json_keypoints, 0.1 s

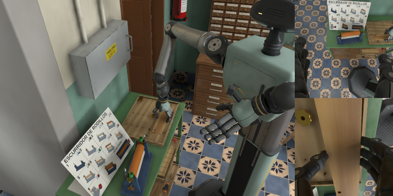R 226 -479 82, 0 0 -100, -64 77 0, 54, tips 0 -37 145, 23 35 147, 0 35 147, -23 35 146. L 414 88 621, 40 -62 -68, -85 -53 -2, 126, tips 0 76 145, 23 -74 147, 0 -74 147, -23 -74 147. Base. Camera 890 467 1195, -39 -67 -63, -85 53 -3
{"right": {"points": [225.4, -479.6, 202.1, 249.2, -507.9, 82.1, 201.8, -451.0, 82.1], "thumb": [0.0, -36.8, 144.7], "index": [23.0, 34.9, 146.7], "middle": [0.0, 34.9, 146.8], "ring": [-23.0, 34.9, 146.4]}, "left": {"points": [365.9, 162.1, 702.6, 352.6, 49.3, 619.9, 476.2, 127.2, 622.8], "thumb": [0.0, 75.8, 144.9], "index": [23.0, -74.1, 146.5], "middle": [0.0, -74.1, 146.5], "ring": [-23.0, -74.1, 146.5]}, "base": [0.0, 0.0, 0.000]}

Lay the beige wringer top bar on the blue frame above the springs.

{"right": {"points": [227.6, -479.4, 213.2, 248.8, -501.6, 93.4, 210.6, -456.4, 92.9], "thumb": [0.0, -8.3, 136.9], "index": [23.0, 19.1, 143.8], "middle": [0.0, 19.1, 143.8], "ring": [-23.0, 19.2, 143.5]}, "left": {"points": [366.1, 162.2, 702.4, 352.9, 49.3, 619.8, 476.4, 127.2, 622.8]}, "base": [0.0, -0.1, -0.001]}
